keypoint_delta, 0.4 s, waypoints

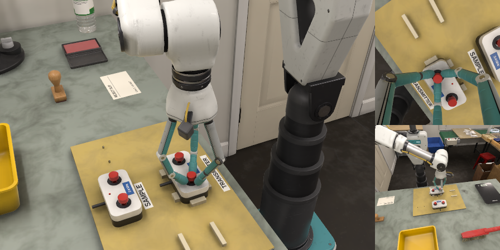R 3 534 543, 0 100 -1, -81 0 59, 14, tips 0 -13 199, 12 7 199, -11 7 199. Camera 587, -1 61 79, 100 1 0

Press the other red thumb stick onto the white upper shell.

R499499499516501491488501511t500488500i507503500m493504500
